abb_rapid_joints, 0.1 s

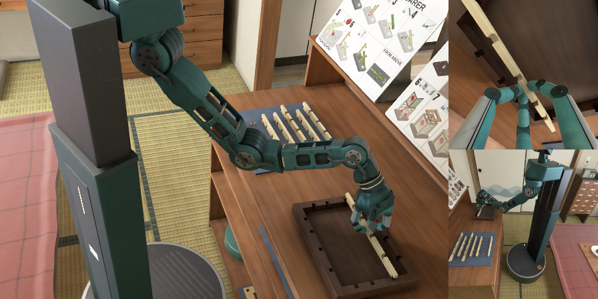R joints 57 38 72 -17 -69 -145, 388 -500 816, 15 -6 -99, -2 100 -7, 3, tips 0 -6 151, 14 8 152, -5 3 152. Torso joints 593. Base. Camera -449 -806 1724, 53 56 -64, 75 -66 4
MoveAbsJ [56.7,38.3,72.0,-16.9,-68.9,-145.2], vmax, fine, tool0;
g_MoveTo 2.5;
Set_thumb [0.0,-6.2,151.3];
Set_index [14.3,8.2,152.0];
Set_middle [-5.2,3.0,151.8];
Set_torso [593.2];
Set_base [0.0,0.0,0.0];

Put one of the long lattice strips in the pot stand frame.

MoveAbsJ [56.5,38.1,71.5,-17.5,-68.1,-145.0], vmax, fine, tool0;
g_MoveTo 22.5;
Set_thumb [0.0,15.8,137.1];
Set_index [-14.9,-8.7,130.0];
Set_middle [22.2,-12.7,127.6];
